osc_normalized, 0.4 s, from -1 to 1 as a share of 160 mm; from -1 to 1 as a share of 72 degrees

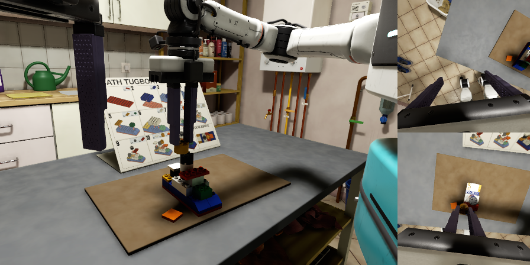R 434 -240 163, 1 0 -100, -54 -84 -1, 25. L 429 99 234, 0 0 -100, 0 -100 0, 128. Base. Camera 236 251 318, 30 -92 -26, -95 -32 3

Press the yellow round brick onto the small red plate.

[-0.143, -0.095, -0.194, 0.000, -0.001, -0.032, 1.00, 0.000, 0.000, 0.000, 0.000, 0.000, 0.000, -1.00, 0.000, 0.000, 0.000]
